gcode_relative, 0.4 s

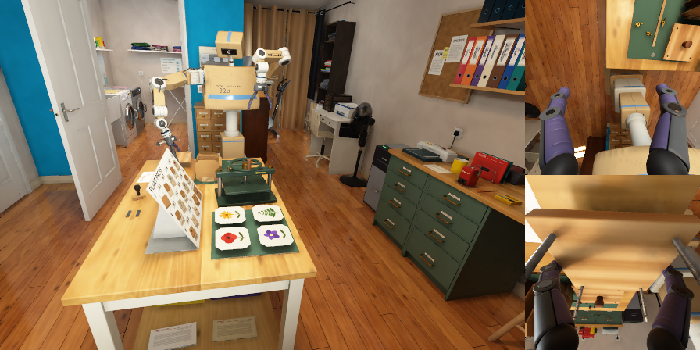R 382 -409 860, 2 38 -93, -100 8 1, 126, tips 0 -81 142, 0 81 142. L 389 127 1183, 0 0 -100, 0 -100 0, 126, tips 0 75 146, 0 -74 147. Base. Camera 2026 -308 1464, -87 25 -41, 26 97 5

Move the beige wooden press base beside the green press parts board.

T1 G91 G1 X-0.9 Y-0.5 Z-34.0
